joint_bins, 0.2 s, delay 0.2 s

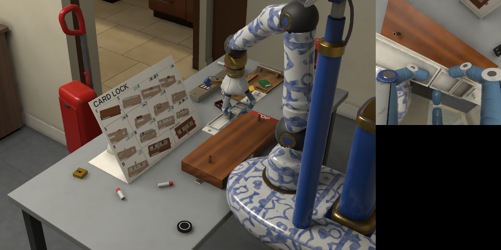R joints -5 1 -27 131 -2 48 68, 340 -122 176, -1 -3 -100, 2 -100 3, 41, tips 0 -26 132, 27 12 133, -27 12 133. Torso joints 579. Base. Camera -437 1182 1151, 49 -66 -56, -80 -60 0

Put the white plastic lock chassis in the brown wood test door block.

134 144 133 133 142 108 115 48 128 128 128 128 128 128 128 128 128 128 128 128 128
